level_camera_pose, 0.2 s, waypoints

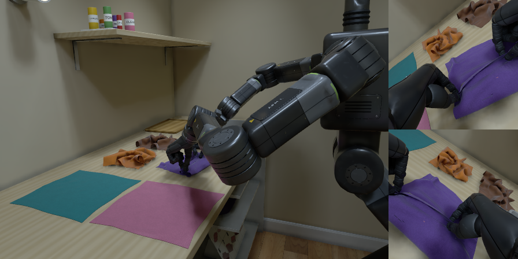R 13 371 1082, -8 98 -20, -95 -1 32, 0, tips 15 42 124, 16 56 125, 6 45 63, -10 43 56, -22 42 51. L -46 366 943, 8 99 12, 84 0 -54, 0, tips 15 -40 125, 16 -53 126, 7 -45 63, -10 -43 56, -22 -42 51. Base. Camera 1191, 0 24 97, 100 2 0
R503593521492598480405499532000t500500500i500500500m500500500r500500500l500500500 L489592486508599512584500446000t500500500i500500500m500500500r500500500l500500500 B500500500

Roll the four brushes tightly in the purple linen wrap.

R503592521502597478405509530000t502520492i503482492r500499501 L486590487517598506583488445000t502475490i504523490
